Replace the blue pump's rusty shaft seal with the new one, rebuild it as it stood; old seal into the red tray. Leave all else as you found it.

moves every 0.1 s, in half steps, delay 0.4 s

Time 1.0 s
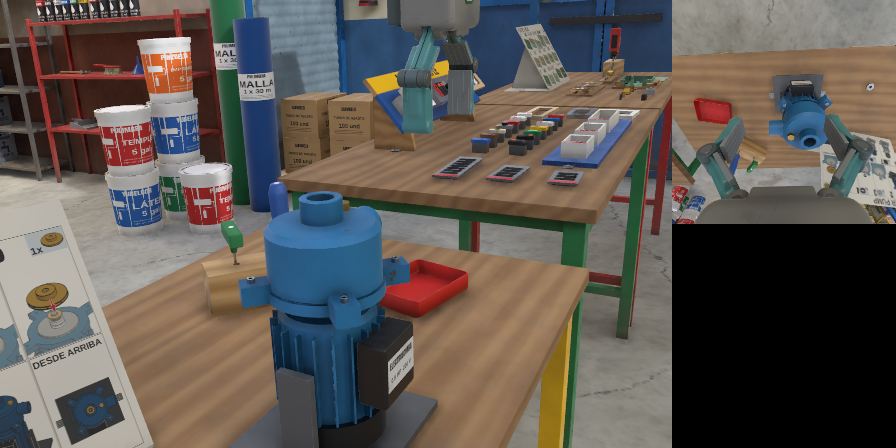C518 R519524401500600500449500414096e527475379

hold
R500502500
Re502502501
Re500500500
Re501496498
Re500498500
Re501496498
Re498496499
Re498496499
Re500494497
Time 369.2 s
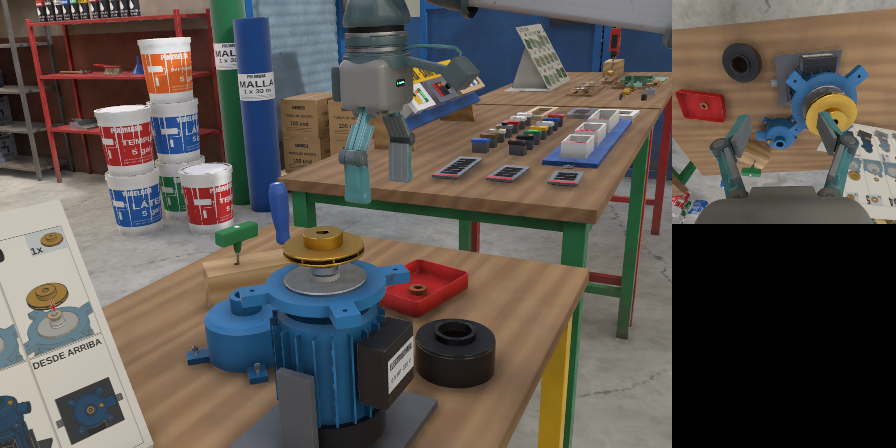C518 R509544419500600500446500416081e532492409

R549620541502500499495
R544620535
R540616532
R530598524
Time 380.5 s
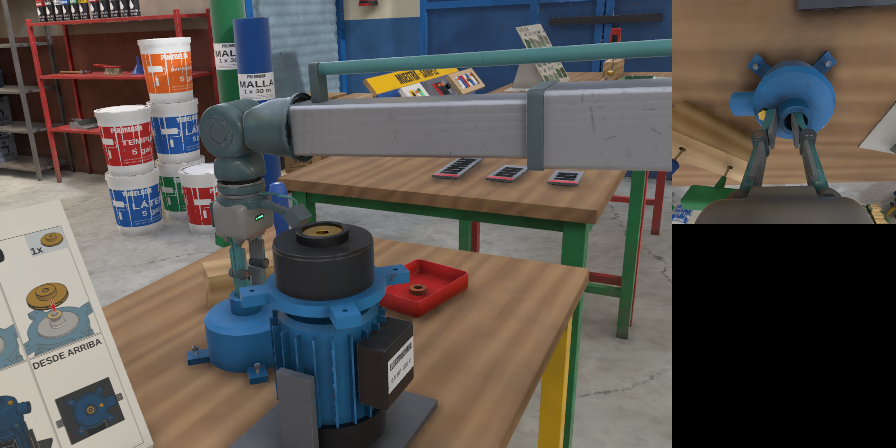C518 R461588456500600500449500414019e483530444

hold
hold
hold
R500496500498500501500
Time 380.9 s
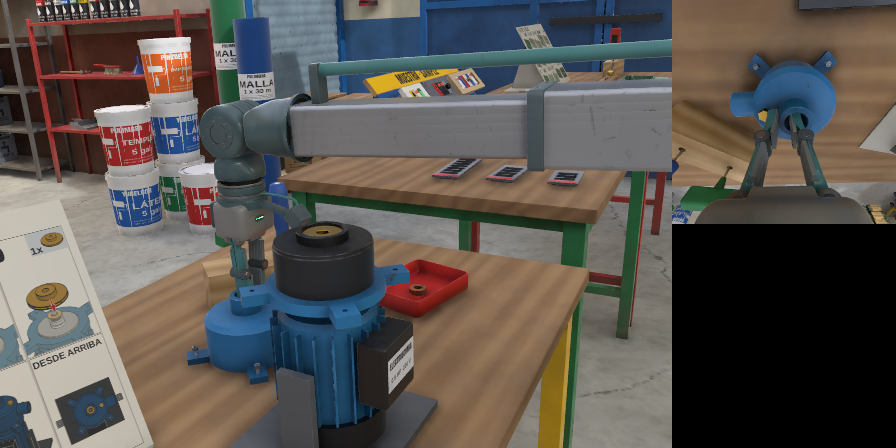C518 R461588456500600500450500414014e483530444

R500490500497500502500
R500472500
R501450497497500502500
R504418495
R508394490
R511370484
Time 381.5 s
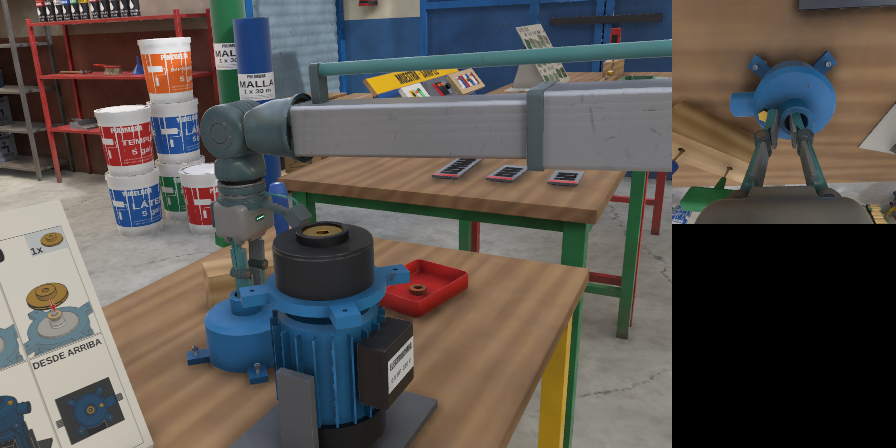C518 R461588456499600499450499414014e483530445

R513358478
R516354476
R518358475
R517360474
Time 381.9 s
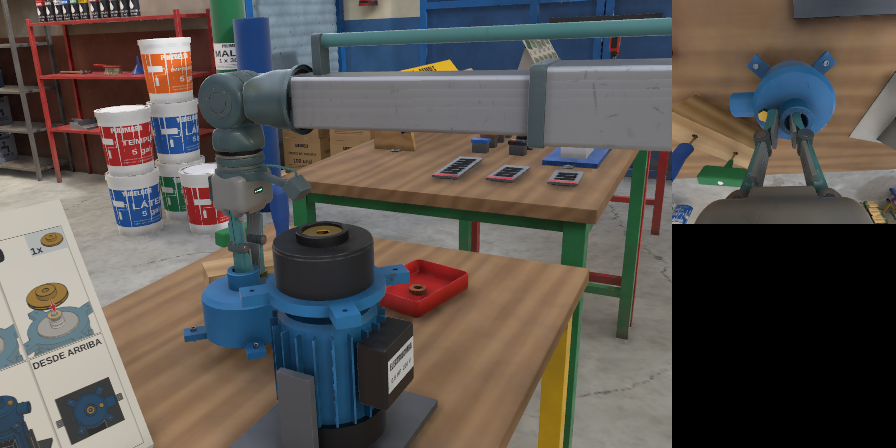C518 R462574455499600498450498414014e484517444

R518360468
R524362462
R529370455
R537382441
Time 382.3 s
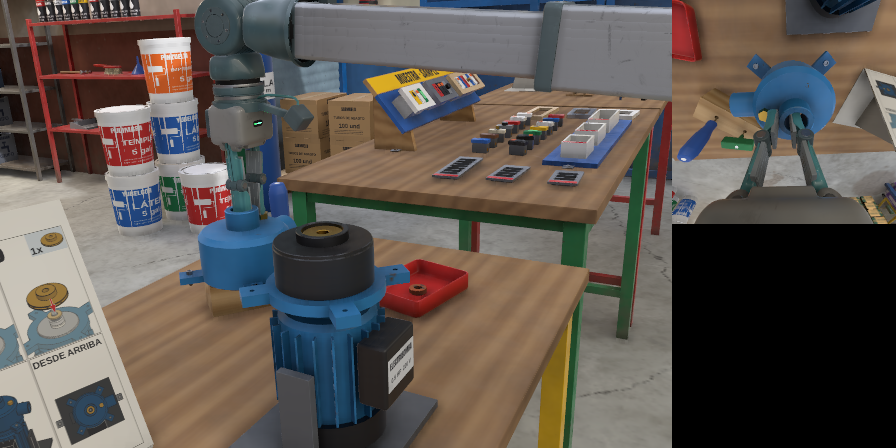C518 R464551451499600498450498414014e487496440

R547396426
R557426408
R566456396
R569478389
